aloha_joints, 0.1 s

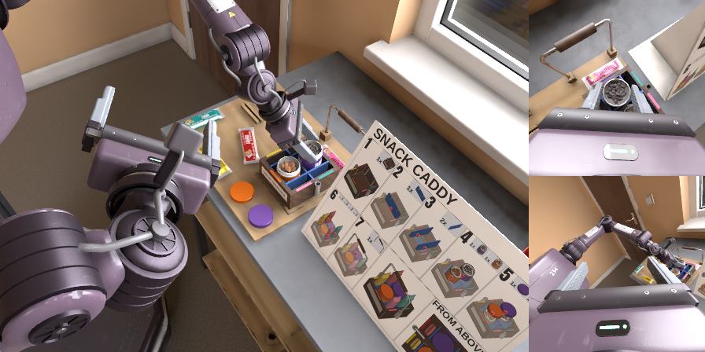R joints 79 47 -54 90 -62 60 -98, 478 -50 506, -31 94 -17, 88 21 -43, 110. L joints 91 53 -118 93 -36 -27 -49, 623 300 110, 59 8 -80, 14 -99 0, 50. Torso joints 734. Base. Camera 689 -401 894, -15 60 -79, 97 24 0
[1.584, 0.927, -2.055, 1.629, -0.628, -0.475, -0.855, 0.46, 1.382, 0.824, -0.940, 1.578, -1.091, 1.052, -1.713, 1.00, 0.734, 0.000, 0.000, 0.000]

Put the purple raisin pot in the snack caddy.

[1.553, 0.915, -2.064, 1.609, -0.589, -0.481, -0.867, 0.37, 1.381, 0.825, -0.939, 1.579, -1.090, 1.052, -1.712, 1.00, 0.734, 0.000, 0.000, 0.000]
